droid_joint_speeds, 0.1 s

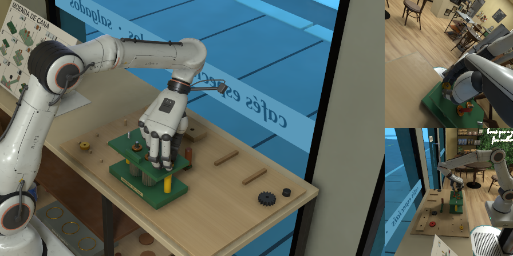R joints 2 22 87 -63 134 111, 509 -83 151, 0 -1 -100, -95 -30 1, 20, tips 20 45 176, 34 85 178, 10 87 178, -14 60 80, -31 59 72. Torso joints 506. Base. Camera -379 -1063 1176, 58 58 -57, 73 -68 5

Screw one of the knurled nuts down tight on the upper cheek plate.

[0.08, 0.04, -0.07, 0.09, 0.11, 0.12, 0.96, 0.000, 0.000, 0.000, 0.000, 0.000, 0.000, 0.000, 0.000, 0.000, 0.000, 0.000, 0.000, 0.000, 0.000, 0.000, 0.000, 0.000, 0.000, 0.00]
